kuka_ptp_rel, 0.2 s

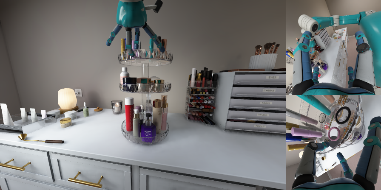R joints 108 12 -61 74 -119 92 85, 515 108 388, 66 11 -74, -75 10 -65, 31, tips 0 -22 123, 96 0 108, 0 22 123, -96 0 109. L joints 20 64 46 143 -49 67 -61, 227 231 475, 32 -93 -18, -84 -37 40, 126, tips 0 73 123, 73 0 123, 0 -73 123, -73 0 123. Torso joints 605. Camera 167 16 295, 97 17 -19, 17 -98 0

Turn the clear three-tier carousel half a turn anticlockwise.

R: PTP_REL {A1 -0.19, A2 0.02, A3 -0.12, A4 0.30, A5 -0.12, A6 -0.03, A7 0.23}
R: GRIP(22.9)
R: SET_thumb({thumb_x 0.0, thumb_y 2.1, thumb_z 0.0})
R: SET_middle({middle_x 0.0, middle_y -1.5, middle_z 0.1})
L: PTP_REL {A1 0.00, A2 -0.01, A3 0.05, A4 0.02, A5 0.02, A6 0.01, A7 0.02}
